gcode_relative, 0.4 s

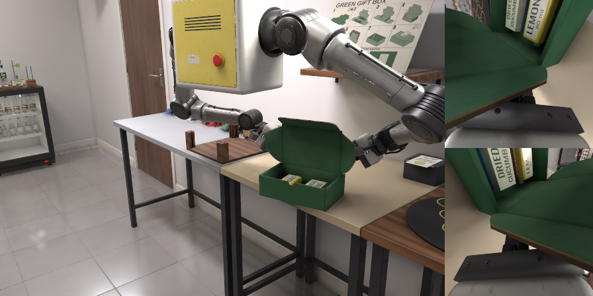R 305 -241 117, -15 79 -59, -11 58 81, 0. L 262 -9 117, 15 -80 -59, -11 58 -81, 0. Base. Camera -805 -851 540, 64 71 -29, 73 -68 -4

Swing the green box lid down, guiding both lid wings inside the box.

T1 G91 G1 X-0.6 Y-0.9 Z-1.5
T2 G91 G1 X-0.3 Y-0.7 Z-1.7 A0.0 B0.0 C0.0 S0.3
